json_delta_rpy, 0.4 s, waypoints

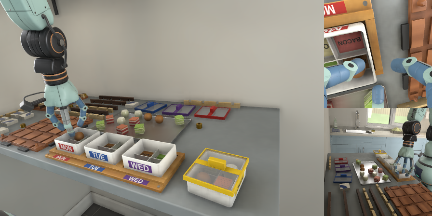R 266 238 913, 8 18 -98, 41 89 20, 41, tips 0 -28 147, 24 14 146, -24 14 147. Base. Camera 63 -368 1146, 66 67 -34, 68 -73 -11

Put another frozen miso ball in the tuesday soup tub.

{"arm": {"position": {"x": 0.8, "y": -1.0, "z": 8.5}, "rotation": {"roll": -0.5, "pitch": 0.0, "yaw": 0.0}, "grip": 0.28, "thumb": {"thumb_x": 0.0, "thumb_y": -0.3, "thumb_z": 0.1}, "index": {"index_x": 0.0, "index_y": 0.7, "index_z": -0.1}, "middle": {"middle_x": 0.1, "middle_y": 0.0, "middle_z": 0.1}}, "base": {"forward": -0.1, "left": 0.0, "turn_left": 0.0}}
